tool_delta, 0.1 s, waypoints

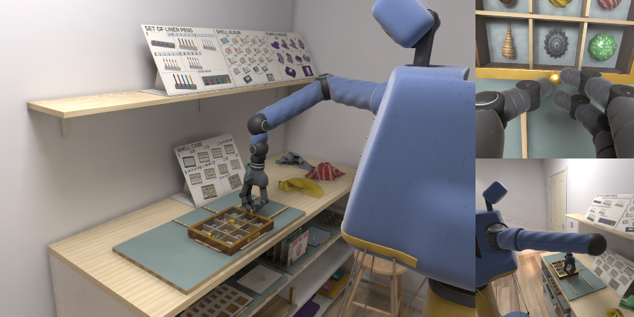R 90 690 1495, -4 100 1, -78 -4 62, 4, tips 0 -14 176, 15 15 178, -15 8 176. Base. Camera 772, 1 30 95, 100 -3 0

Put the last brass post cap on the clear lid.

R500500499500500500499t500500500m500500500 B500500500
